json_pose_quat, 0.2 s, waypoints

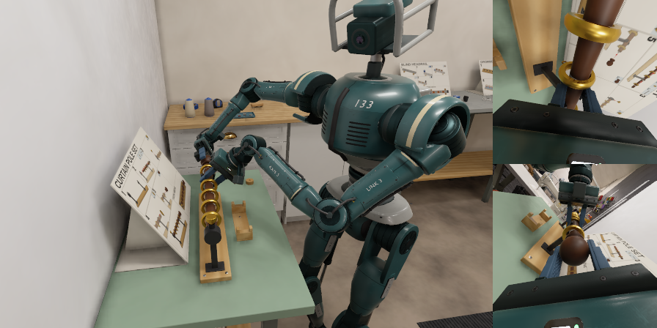R 406 -365 126, 35 94 0, 38 -14 91, 47. L 457 -231 123, 55 -49 -67, 66 -24 71, 27. Base. Camera 763 592 605, -43 -79 -43, -87 49 -1
{"right": {"position": [0.406, -0.365, 0.126], "rotation": [0.022, -0.270, -0.654, -0.706], "gripper": 0.047}, "left": {"position": [0.457, -0.231, 0.123], "rotation": [0.387, 0.779, 0.479, 0.115], "gripper": 0.027}, "base": [0.000, 0.000, 0.000]}

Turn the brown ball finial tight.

{"right": {"position": [0.405, -0.364, 0.127], "rotation": [0.022, -0.269, -0.653, -0.707], "gripper": 0.044}, "left": {"position": [0.459, -0.231, 0.124], "rotation": [0.388, 0.777, 0.482, 0.117], "gripper": 0.000}}
